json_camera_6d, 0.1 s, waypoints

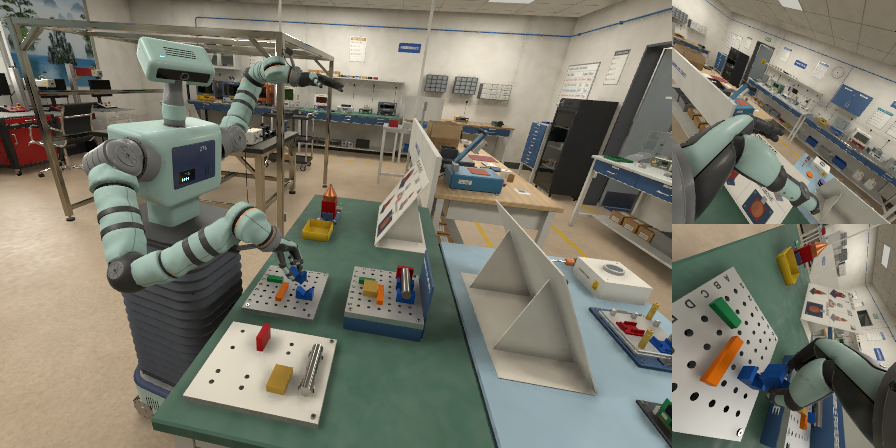R -103 129 819, 35 92 17, 47 -33 82, 9, tips 13 24 104, 13 54 105, 6 38 53. L -17 -458 1060, 68 57 -46, -68 26 -69, 81, tips 13 10 103, 18 -89 104, 3 -89 105. Base. Camera 548, 7 -91 -41
{"right": {"position": [-0.103, 0.129, 0.819], "rotation": [-0.812, 0.206, 0.547, 0.468, -0.329, 0.820], "gripper": 0.009, "thumb": [0.013, 0.024, 0.104], "index": [0.013, 0.054, 0.105], "middle": [0.006, 0.038, 0.053]}, "left": {"position": [-0.017, -0.458, 1.060], "rotation": [0.268, -0.784, -0.560, -0.680, 0.258, -0.686], "gripper": 0.081, "thumb": [0.013, 0.010, 0.103], "index": [0.018, -0.089, 0.104], "middle": [0.003, -0.089, 0.105]}, "base": [0.000, 0.000, 0.000]}

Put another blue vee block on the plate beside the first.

{"right": {"position": [-0.086, 0.118, 0.852], "rotation": [-0.845, 0.233, 0.481, 0.388, -0.352, 0.852], "gripper": 0.000, "thumb": [0.014, 0.035, 0.101], "index": [0.014, 0.044, 0.102], "middle": [0.006, 0.038, 0.053]}, "left": {"position": [-0.017, -0.458, 1.060], "rotation": [0.269, -0.784, -0.560, -0.681, 0.256, -0.686], "gripper": 0.081, "thumb": [0.013, 0.010, 0.103], "index": [0.018, -0.089, 0.104], "middle": [0.003, -0.089, 0.105]}, "base": [0.000, 0.000, 0.000]}
